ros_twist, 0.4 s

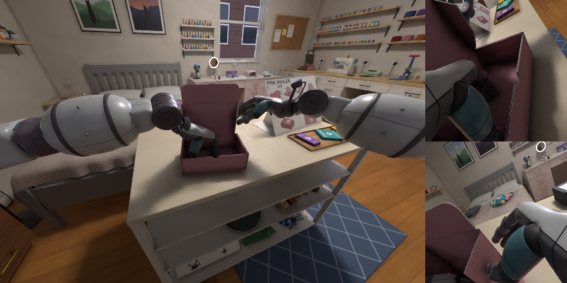R 834 -95 963, -8 86 -50, 99 14 9, 44, tips 20 26 153, 29 89 155, 6 90 155. L 736 44 823, 1 0 -100, -67 74 -1, 81, tips 24 -8 153, 30 -109 154, 5 -110 155. Base. Head 1 32. Camera 284 2 1184, 85 2 -53, 2 -100 0

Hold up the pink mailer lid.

right_twist: {linear: {x: -0.005, y: 0.057, z: 0.000}, angular: {x: 0.00, y: 0.00, z: 0.00}}
right_gripper: {position: 0.034}
right_thumb: {thumb_x: 0.002, thumb_y: 0.000, thumb_z: 0.000}
right_index: {index_x: 0.001, index_y: -0.022, index_z: -0.002}
right_middle: {middle_x: 0.000, middle_y: -0.016, middle_z: 0.000}
left_twist: {linear: {x: 0.000, y: 0.000, z: 0.000}, angular: {x: 0.00, y: 0.00, z: 0.00}}
left_gripper: {position: 0.065}
left_thumb: {thumb_x: -0.003, thumb_y: 0.001, thumb_z: 0.000}
left_index: {index_x: 0.000, index_y: 0.003, index_z: 0.003}
left_middle: {middle_x: 0.001, middle_y: 0.004, middle_z: 0.000}
cmd_vel: {linear: {x: 0.000, y: 0.000}, angular: {z: 0.000}}
head: {pan: 0.00, tilt: 0.00}
